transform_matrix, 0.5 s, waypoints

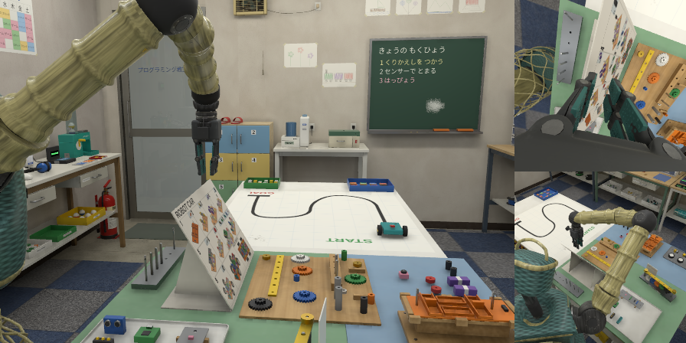R 673 -176 1072, 0 1 -100, 68 -73 -1, 24. Base. Camera -64 -1298 1309, 63 76 -18, 77 -64 -1
matrix: 0.734 0.679 -0.005 0.673 0.679 -0.734 0.005 -0.176 0.000 -0.007 -1.000 1.072; gripper: 0.024
base: 0.000 0.000 0.000

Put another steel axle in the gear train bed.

matrix: 0.735 0.678 -0.001 0.796 0.678 -0.735 -0.003 -0.335 -0.003 0.001 -1.000 1.032
